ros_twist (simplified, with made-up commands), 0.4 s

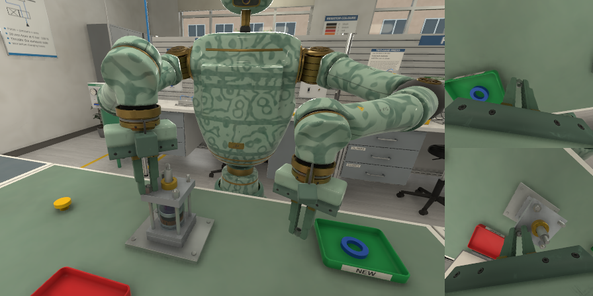R 564 -103 139, 0 -1 -100, -70 71 -1, 12. L 515 191 59, 0 0 -100, -43 -90 0, 12. Base. Camera 858 111 351, -91 -21 -37, -24 97 2

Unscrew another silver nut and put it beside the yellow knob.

right_twist: {linear: {x: 0.000, y: 0.001, z: 0.000}, angular: {x: 0.00, y: 0.00, z: 0.00}}
right_gripper: {position: 0.027}
left_twist: {linear: {x: 0.000, y: -0.001, z: -0.032}, angular: {x: 0.00, y: 0.00, z: 0.00}}
left_gripper: {position: 0.000}
cmd_vel: {linear: {x: 0.000, y: 0.000}, angular: {z: 0.000}}
